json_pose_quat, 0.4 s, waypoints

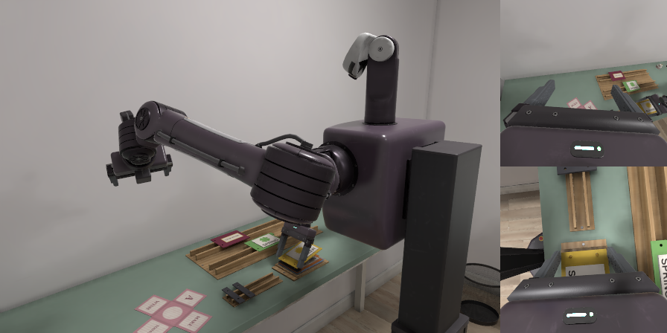R 348 14 44, 0 46 -89, 100 -1 0, 90. L 400 471 420, 78 -29 -56, -30 -95 8, 110. Base. Camera -410 780 648, 76 -61 -25, -63 -77 -3
{"right": {"position": [0.348, 0.014, 0.044], "rotation": [0.166, -0.690, -0.684, -0.167], "gripper": 0.090}, "left": {"position": [0.400, 0.471, 0.420], "rotation": [0.106, 0.875, -0.118, 0.458], "gripper": 0.110}, "base": [0.000, 0.000, 0.000]}

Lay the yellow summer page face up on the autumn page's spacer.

{"right": {"position": [0.348, 0.010, 0.040], "rotation": [0.186, -0.685, -0.679, -0.188], "gripper": 0.086}}
